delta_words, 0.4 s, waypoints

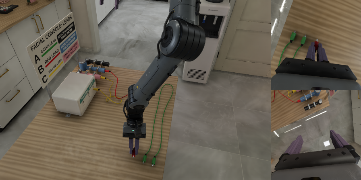R -157 430 1235, -13 99 -5, -89 -10 44, 94. L -3 775 461, -3 89 -45, -100 0 6, 13. Base. Camera 816, 0 67 74, 100 0 0

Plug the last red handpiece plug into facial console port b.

R right 0 L left 16 up 51 away 38 cw 9 close 12 B500500500
